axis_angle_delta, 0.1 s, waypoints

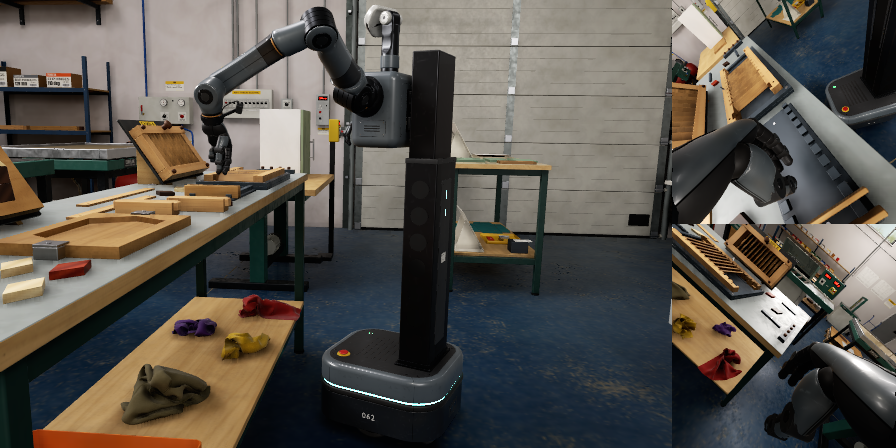R 402 -482 995, 0 1 -100, 87 50 1, 52, tips 17 12 124, 27 81 125, 6 81 125, -16 81 121. L 351 536 932, -10 25 -96, -38 89 27, 14, tips 17 -31 123, 25 -62 125, 6 -62 124, -13 -40 66. Base. Camera -727 1844 1051, 46 -87 -17, -88 -47 2

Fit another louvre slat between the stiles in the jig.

right position: 0.0 0.0 0.0; rotation: -0.31 0.26 -0.92 0.9; gripper: 5.2; thumb: 0.0 -0.1 0.0; index: 0.0 0.1 0.0; middle: 0.0 0.1 0.0; ring: 0.0 0.0 0.0
left position: -2.2 4.6 -0.9; rotation: 0.81 0.57 -0.13 2.1; gripper: 1.5; thumb: -0.1 0.1 -0.1; index: 0.0 0.0 0.0; middle: 0.0 0.0 -0.1; ring: 0.0 0.0 0.0
base: 0.0 0.0 0.0
